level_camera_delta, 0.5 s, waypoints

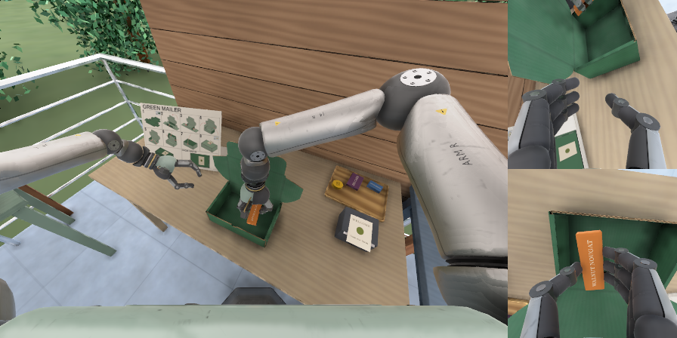R 6 556 292, 1 100 0, -96 1 28, 29, tips 0 -23 145, 23 22 146, 0 23 147, -23 23 146. L -244 546 422, 77 64 0, -49 59 -64, 39, tips 0 29 145, 23 -28 146, 0 -28 146, -23 -28 147. Base. Head 0 49. Camera 1461, 0 75 66, 100 0 0

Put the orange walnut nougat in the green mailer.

R442502530500519501485t500518494i500489497m500489497r500489497 L500500500500500500501t500500500i500500500m500500500r500500499 B500500500 E500500
